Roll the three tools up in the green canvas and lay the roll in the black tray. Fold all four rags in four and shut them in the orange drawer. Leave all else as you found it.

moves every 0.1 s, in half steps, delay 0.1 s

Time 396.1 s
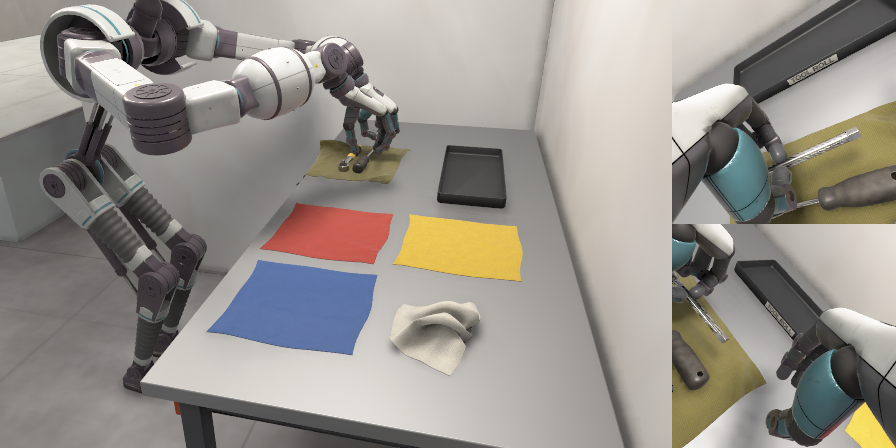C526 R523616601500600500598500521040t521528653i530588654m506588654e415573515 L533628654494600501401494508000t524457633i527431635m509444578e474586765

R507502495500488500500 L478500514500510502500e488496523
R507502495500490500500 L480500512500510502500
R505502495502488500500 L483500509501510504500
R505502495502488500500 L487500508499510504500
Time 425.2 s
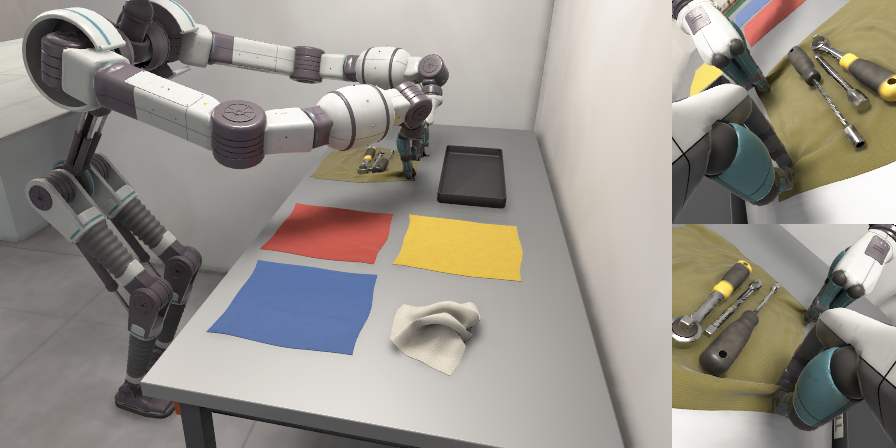C526 R554639617507600498527500596000t522548652i525567653m509556579e450588537 L568640664506600498528500596000t522450652i525431654m509444579e477588736

R485474505497500492500e492484477 L487470504496500491500
R485476505497500492500e492482477 L483472505497500492500
R485478505499500492500 L483476505497500492500
R484482503499500492500 L483480505497500492500
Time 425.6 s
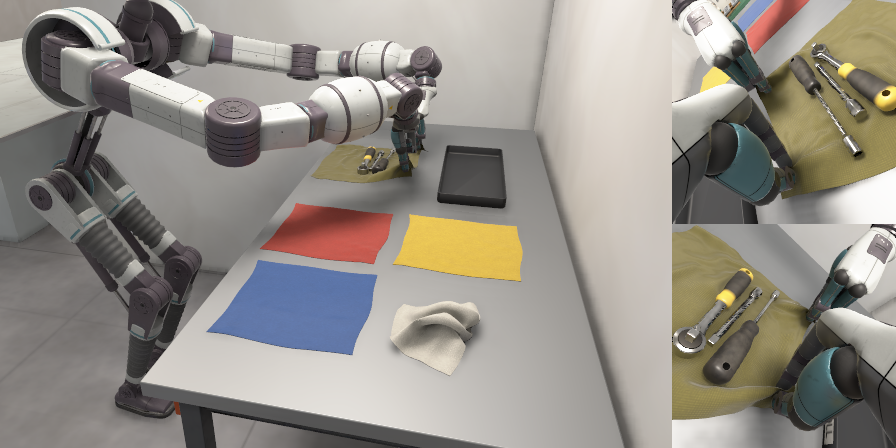C526 R551634618513599496527500596000t522548652i525567653m509556579e448586532 L565634665513599496528500596000t522450652i525431654m509444579e474587743

R483480505499500492500 L481480506499500492500e482490536
R479482506499500492500 L479480506497500492500
R477482506499500492500 L477478508497500492500
R475484507498500490500 L475484507496500491500
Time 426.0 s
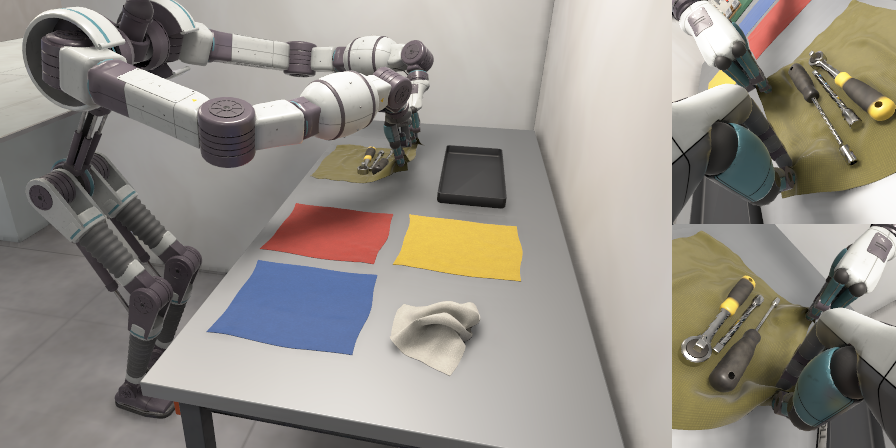C526 R548630619519598495527500596000t522548652i525567653m509556579e446584527 L562629666519598495527500596000t522450652i525431654m509444579e470585750

R475484507496500487500 L473482507496500487500
R471486507496500487500 L469482510495500485500
R467484508496500487500 L464482513495500485500
R465486508495500485500 L462484513494500487500
